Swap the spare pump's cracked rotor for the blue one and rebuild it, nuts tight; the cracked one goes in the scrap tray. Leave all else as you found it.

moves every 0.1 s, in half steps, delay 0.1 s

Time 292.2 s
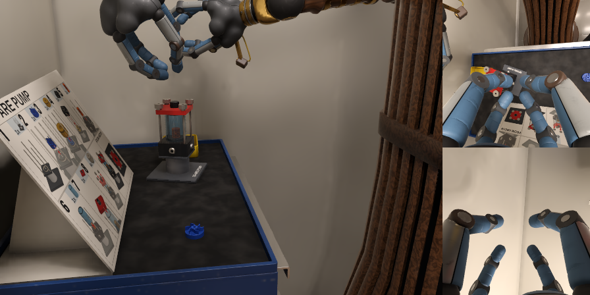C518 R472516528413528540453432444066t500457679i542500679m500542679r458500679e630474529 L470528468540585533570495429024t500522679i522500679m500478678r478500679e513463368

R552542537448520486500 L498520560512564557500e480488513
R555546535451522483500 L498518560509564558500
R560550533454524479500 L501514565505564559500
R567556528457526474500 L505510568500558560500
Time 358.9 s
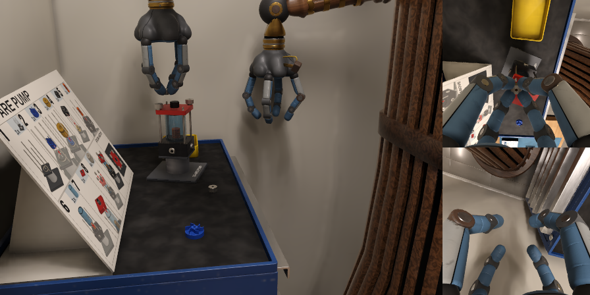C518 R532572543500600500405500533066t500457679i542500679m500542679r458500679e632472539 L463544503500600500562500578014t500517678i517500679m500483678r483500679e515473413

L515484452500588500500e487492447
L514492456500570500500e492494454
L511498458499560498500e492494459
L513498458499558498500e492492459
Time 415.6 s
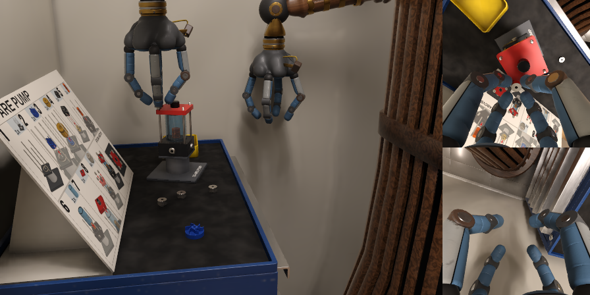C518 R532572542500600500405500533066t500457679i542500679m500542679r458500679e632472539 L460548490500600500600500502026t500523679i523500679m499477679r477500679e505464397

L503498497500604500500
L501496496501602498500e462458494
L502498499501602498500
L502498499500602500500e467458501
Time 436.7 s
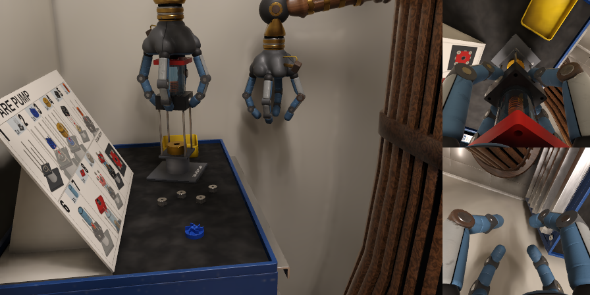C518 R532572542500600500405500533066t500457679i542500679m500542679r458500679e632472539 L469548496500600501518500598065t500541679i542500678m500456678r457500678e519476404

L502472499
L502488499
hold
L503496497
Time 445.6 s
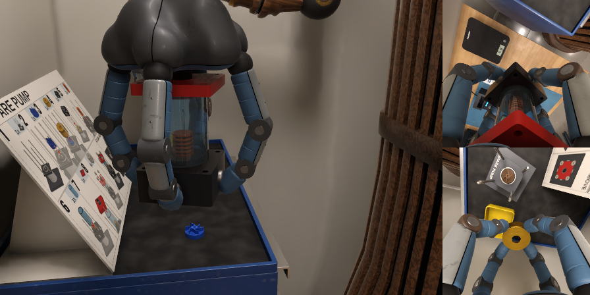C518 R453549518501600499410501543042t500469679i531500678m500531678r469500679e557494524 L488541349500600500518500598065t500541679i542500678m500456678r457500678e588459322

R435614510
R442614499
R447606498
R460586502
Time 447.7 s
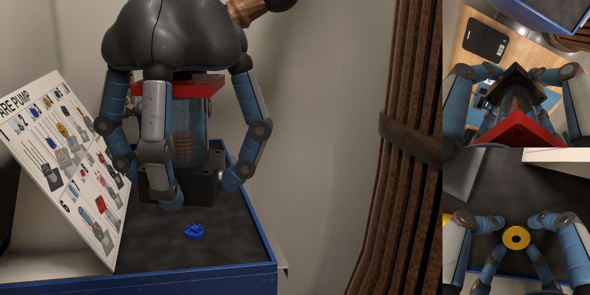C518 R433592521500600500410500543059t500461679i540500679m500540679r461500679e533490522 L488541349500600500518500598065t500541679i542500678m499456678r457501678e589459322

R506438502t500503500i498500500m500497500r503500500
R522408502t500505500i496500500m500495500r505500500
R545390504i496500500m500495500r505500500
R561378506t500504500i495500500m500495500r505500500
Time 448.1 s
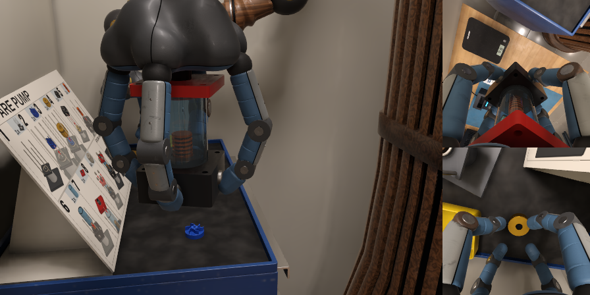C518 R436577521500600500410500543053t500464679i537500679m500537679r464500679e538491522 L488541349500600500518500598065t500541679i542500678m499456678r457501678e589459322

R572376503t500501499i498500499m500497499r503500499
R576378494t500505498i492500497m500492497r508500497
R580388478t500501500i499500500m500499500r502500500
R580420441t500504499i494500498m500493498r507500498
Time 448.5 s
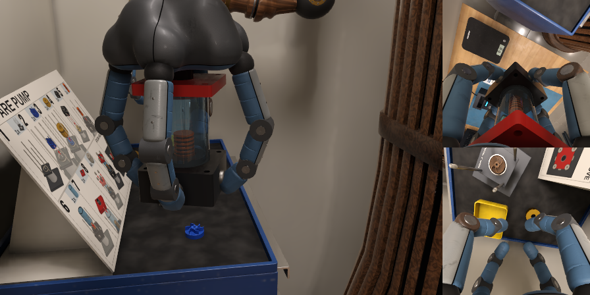C518 R451550519499600500410499543043t500468678i532500677m500531677r470500678e554494524 L489541349500600500518500598065t500541679i542500678m499456678r457501678e589459322

R579454407t500507497i490500496m500489495r511500495
R566482402t500499501i501500501m500502501r497500501
R552500415
R530518448m500509504
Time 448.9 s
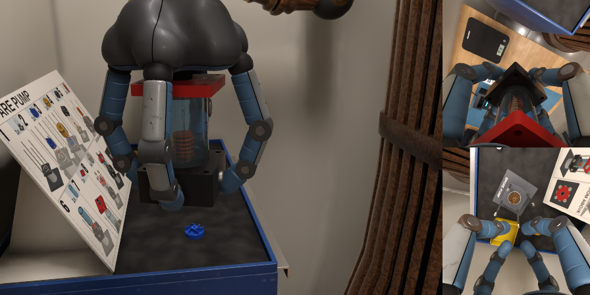C518 R466541501499600501410499543035t500471677i527500676m500526676r474500676e565495524 L489541349500600500518500598065t500541679i542500678m499456678r457501678e588459322

R514530479
R505524497
R503510503 Li465503483m501536483r535501483
R503502503
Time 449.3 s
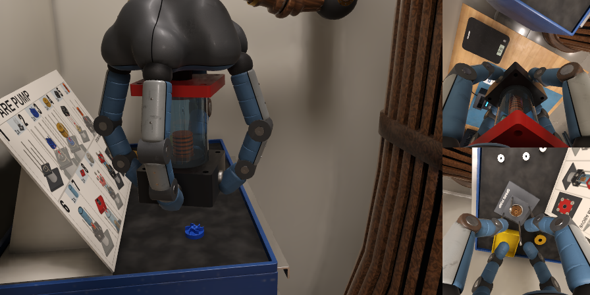C518 R468546495500600500410500543045t500468679i532500678m500532679r468500679e567495524 L488541349500600500518500598065t500541679i542500678m499456678r457501678e588459322

R504500501
hold
hold
R501522502
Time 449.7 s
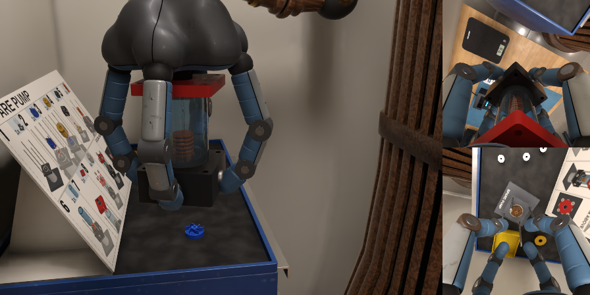C518 R469546495500600500410500543045t500468679i532500678m500532679r468500679e567495524 L489541349500600500518500598065t500541679i542500678m500457678r457501678e589459322

R501550504
R501574504
R501586502
R503586503
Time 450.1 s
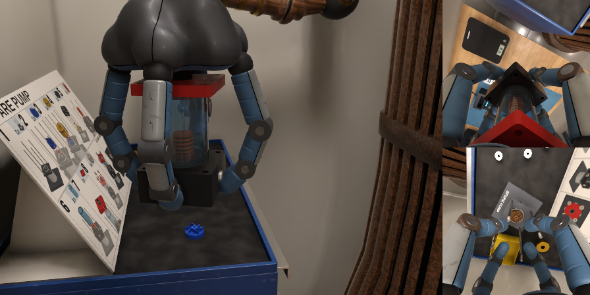C518 R468559495501600500410501543045t500468679i532500678m500532679r468500679e568495524 L488541349500600500518500598065t500541679i542500678m500457678r457501678e588459322

R503576503
R503556503499502502500
R503538503499504502500
R503526503499504502500
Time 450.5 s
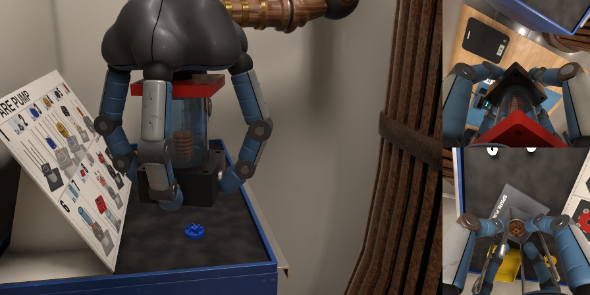C518 R469574495501600500410501544045t500468679i532500678m500532679r468500679e568495524 L488541349500600500518500598065t500541679i542500678m500457678r457501678e589459322

R501520502499504502500
R501514502
R501506502500502500500
hold
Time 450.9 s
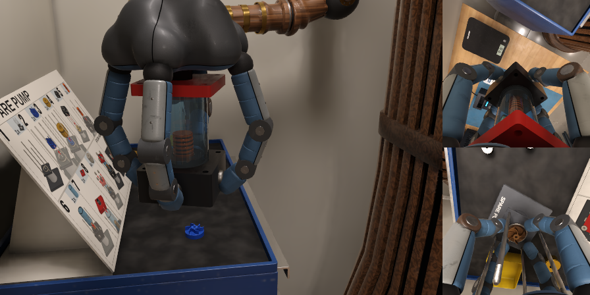C518 R469578495500600500411500546045t500468679i532500678m500532679r468500679e568495524 L489541349500600500518500598065t500541679i542500678m500457678r457501678e589459322

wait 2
Rt500505500i496500500m500495500r505500500
hold
Rt500505500m500495500r505500500
Rt500505500i496500500m500495500r505500500
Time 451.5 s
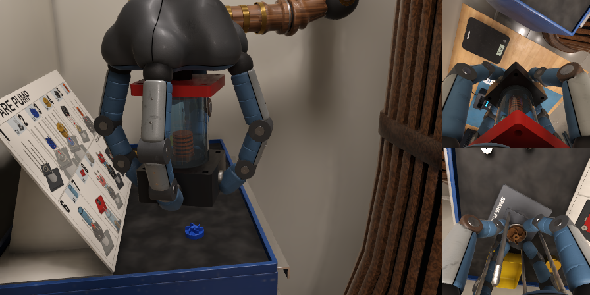C518 R469578495500600500411500546039t500471679i530500678m500530679r471500679e568495524 L488541349500600500518500598065t500541679i542500678m500457678r457501678e589459322

Rt500505500i496500500m500495500r505500500
Rt500505500m500495500r505500500
Rt500505500i496500500m500495500r506500500
Rt500505500i496500500m500495500r501500499
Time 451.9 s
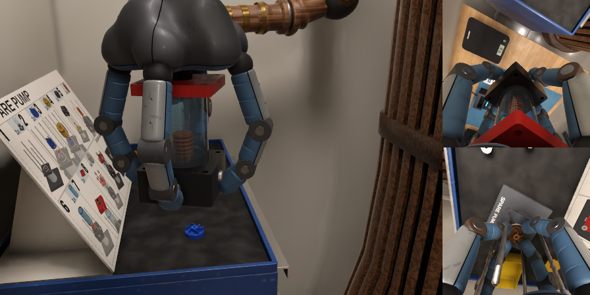C518 R469578495500600500411500546028t500477679i526500679m500524679r475500679e568495524 L488541349500600500518500598065t500541679i542500678m500457678r457501678e588459322

Rt500500499i501500500m500494500r500500499 Li465502483m499535483
Rt500502498i497500498m500496497r506500497
R501500502500482500500m500496497
R503500503500450500500m500497497
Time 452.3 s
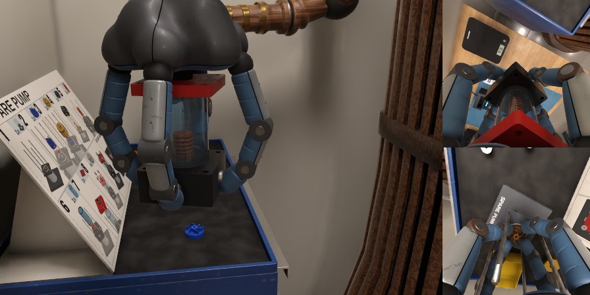C518 R468578495500600500411500546024t500478679i526500679m500522680r475500679e568495524 L489541349500600500518500598065t500541679i542500678m500457678r457501678e588459322

R503498503500428500500
R502500501498424499500r505500498
R502500501498442499500t500501500i498500499m501498499r502500499
R501498502500472500500t500499500i499500500m501500500r499500500
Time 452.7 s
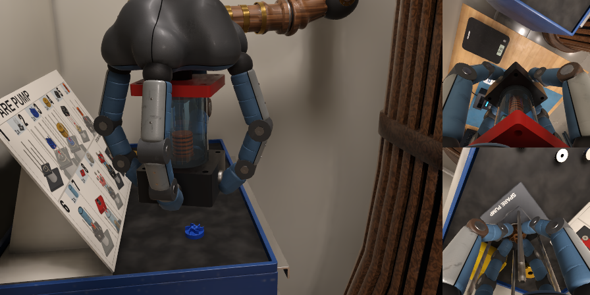C518 R468578495500600500400500501023t500479678i526500679m499522679r477500679e568495524 L488541349500600500518500598065t500541679i542500678m500457678r457501678e589459322

Ri501500500m500501500
Rt500498500i502500500m500502500r498500500
Rt500497500i503500500m500503500r498500500
R503500503t500496500i503500500m500504500r497500500
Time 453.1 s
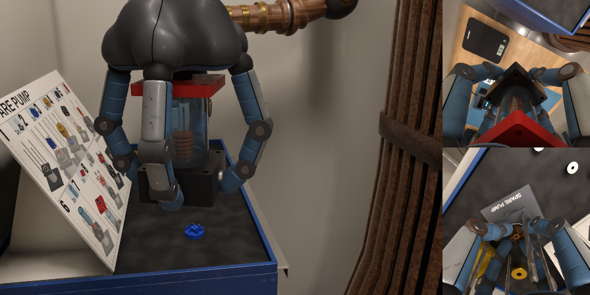C518 R468578495500600500401500489026t500478678i527500679m499523679r475500680e568495524 L488541349500600500518500598065t500541679i542500678m500457678r457501678e589459322

Rt500491500i508500500m500509500r492500499
Rt500492500i506500500r493500499
Ri503500500
Rr498500500
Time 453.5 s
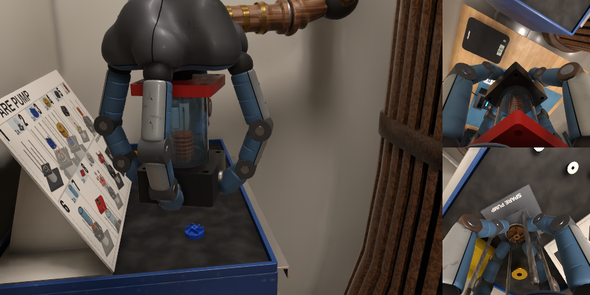C518 R469578495500600500401500489042t500469678i533500679m500531679r468500679e568495525 L488541349500600500518500598065t500541679i542500678m500457678r457501678e589459322

hold
hold
R501500502500536500500
R502500501500568500500t500502500i498500500m500497500r502500500
R502500501499550502500t500504500i495500500m500495500r504500500
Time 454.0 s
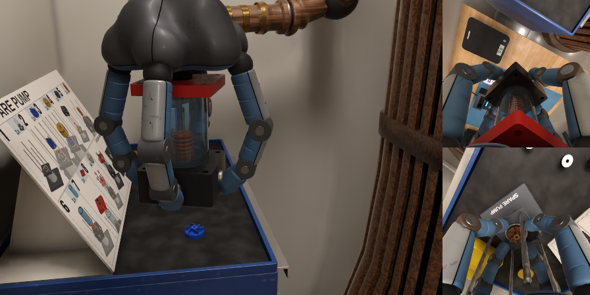C518 R469578495501600500400500507045t500468678i533500679m500533679r467500679e568495524 L488541349500600500518500598065t500541679i542500678m500457678r457501678e589459322

R501498502499518502500r504500500
Rt500504501i495500500m500495500r505500500
Rt500504501i495500500m500495500r505500500
Rt500504500i495500500m500495500r505500500
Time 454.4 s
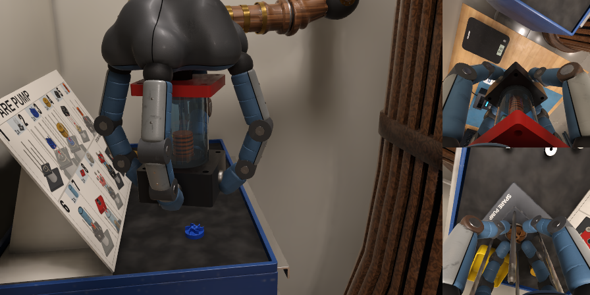C518 R469578495500600500403500523035t500473679i528500679m500527679r472500679e568495524 L489541349500600500518500598065t500541679i542500678m500457678r457501678e589459322

Rt500506500i495500500m500494500r505500500
Rt500506500i495500500m500494500r505500500
Rt500501499i498500499m500498499r501500499
Rt500501498i496500498m500496498r503500498
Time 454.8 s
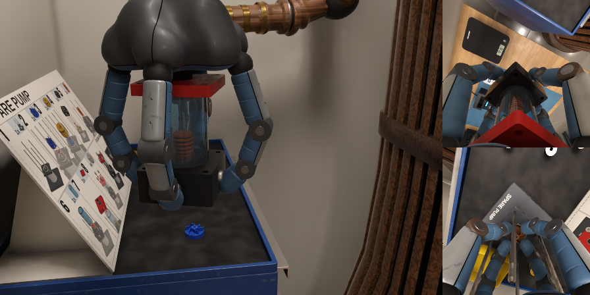C518 R469578495500600500403500522026t500477680i524500680m500523680r475500680e568495524 L488541349500600500518500598065t500541679i542500678m500457678r457501678e588459322

hold
Rm500497498
Ri497499498
hold
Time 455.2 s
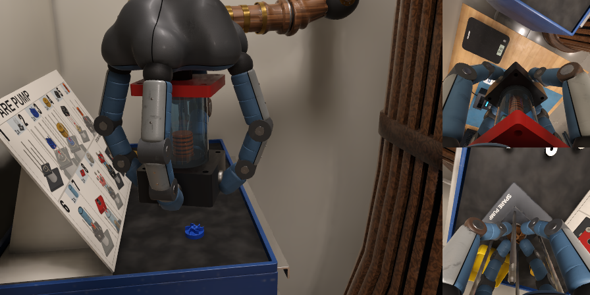C518 R469578495500600500403500522026t500476679i524500679m500522679r475500679e568495524 L488541349500600500518500598065t500541679i542500678m500457678r457501678e588459322

hold
R503474503
R503446503
R501424502
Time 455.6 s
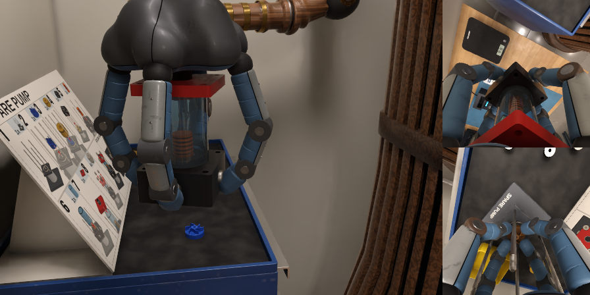C518 R469574495500600500403500522026t500476679i524500679m500522679r475500679e569495524 L488541349500600500518500598065t500541679i542500678m500457678r457501678e589459322

R502412501
R504406501
R503408505
R501410511501496498500
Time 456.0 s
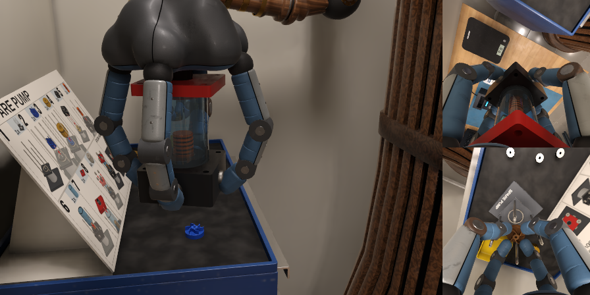C518 R469555495499600500403499522026t500476679i524500679m500522679r475500679e569495525 L489541349500600500518500598065t500541679i542500678m500457678r457501678e589459322

R500418525501488498500
R495448565501468498500
R492480606501448498500
R492500622501438498500
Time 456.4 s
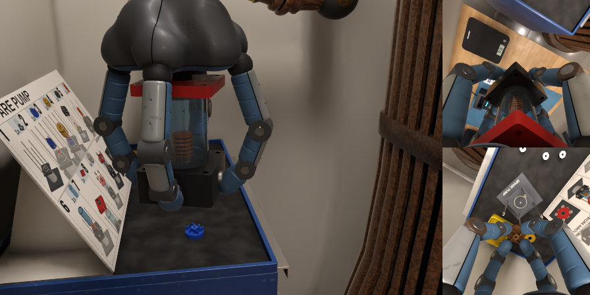C518 R468541505500600500400500505026t500476679i524500679m500522679r475500679e568495525 L488541349500600500518500598065t500541679i542500678m500457678r457501678e588459322

R492510622500436500500
R495540604500434500500
R496574584502430501500
R499596558502432501500
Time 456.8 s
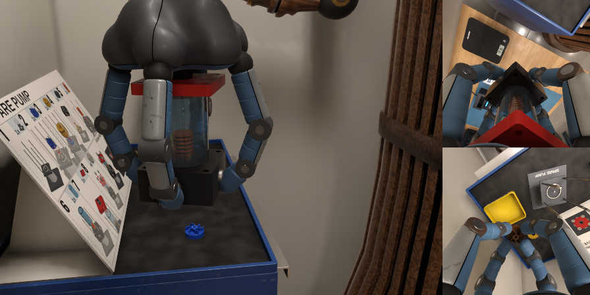C518 R466547528500600499410500456026t500476679i524500679m500522679r475500679e569495526 L489541350500600500518500598065t500541679i542500678m500457678r457501678e589459322

R498604537502440501500
R501592521502456501500i497498499m499498499r504502498
R503572511501474502500
R503556505501488502500
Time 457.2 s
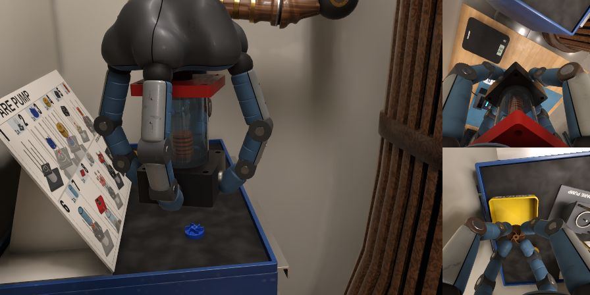C518 R465568536501600500434500425027t500476679i524500679m500523679r476500679e569495527 L488541349500600500518500598065t500541679i542500678m500457678r457501678e589459322

R503548503
R503532503i497500499r503500499
hold
hold
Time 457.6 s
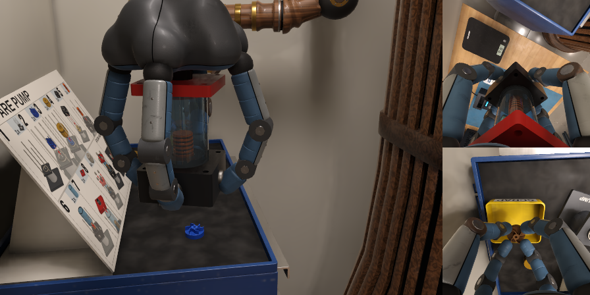C518 R466577536500600500437500423027t500476679i524499679m500523679r476500678e569495527 L489541349500600500518500598065t500541679i542500678m500457678r457501678e589459322

R502522501
R501546502500498500500
R501548502
R501540502
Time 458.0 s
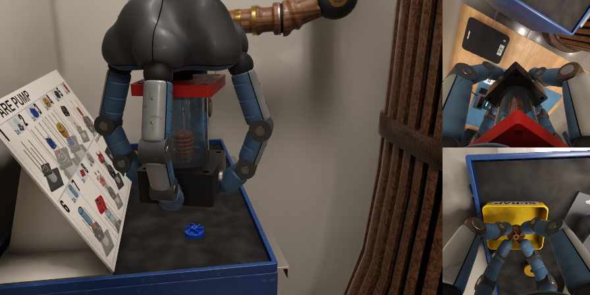C518 R466583536501600500437501422027t500476679i524500679m500523679r476500679e568495527 L489541349500600500518500598065t500541679i542500678m500457678r457501678e589459322

R501536502
R501532502m499499500r502500499
R503520503t500501500i499500500m500499500r501500500
Rt500499500i501500500m500501500r499500500
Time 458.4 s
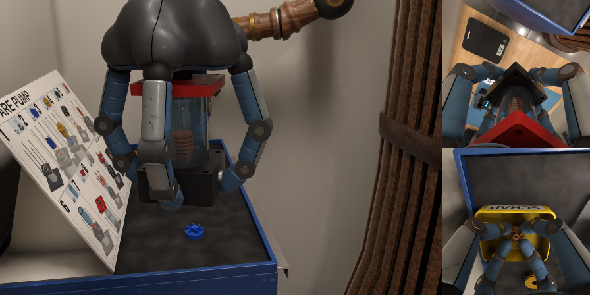C518 R465591536501600500437501422027t500476679i524500679m500523679r475500679e566495527 L488541349500600500518500598065t500541679i542500678m500457678r457501678e589459322

Rt500498500i502500500
Rt500498500i502500500m500502500r498500500
Rt500497500i503500500m500503500r497500500
hold
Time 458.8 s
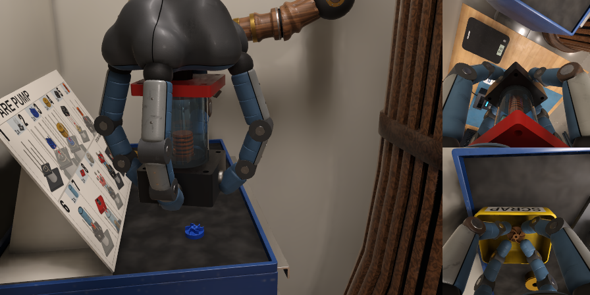C518 R466591536500600500437501422030t500474679i526500679m500524679r474500679e566495527 L489541349500600500518500598065t500541679i542500678m500457678r457501678e589459322

Rm500503500
hold
Rm500502500
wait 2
R501474502
R501442502t500497500i502500500m500502500r498500500
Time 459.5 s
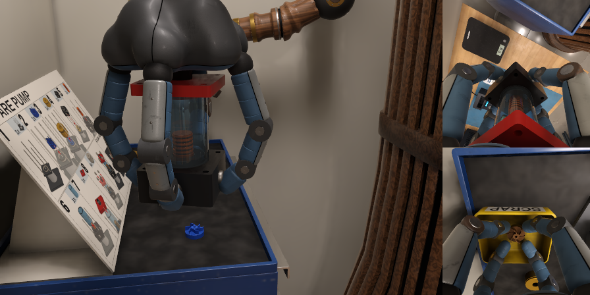C518 R466591536500600500437501422036t500472679i528500679m500528679r472500679e566495527 L488541349500600500518500598065t500541679i542500678m500457678r457501678e589459322

R503412497t500496500i504500500m500504500r497500500
R503390490r497500500
R504374486m500502500
R505368481
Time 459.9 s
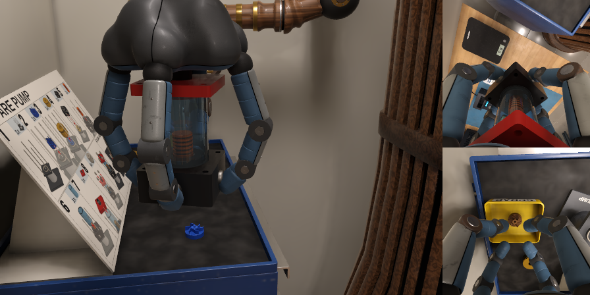C518 R466573535500600501437500422043t500469679i531500679m500531679r469500679e570495527 L488541349500600500518500598065t500541679i542500678m500457678r457501678e589459322

R507372465
R511386445
R516424411
R521462383
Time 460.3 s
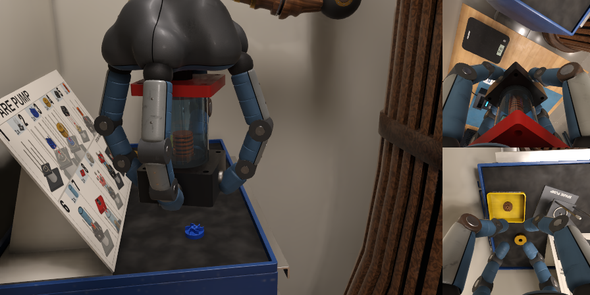C518 R467544524499600501437500422044t500468679i532500679m500532679r469500679e570495527 L488541349500600500518500598065t500541679i542500678m500457678r457501678e588459322

R525486368
R526496366
R524500366
R524502366
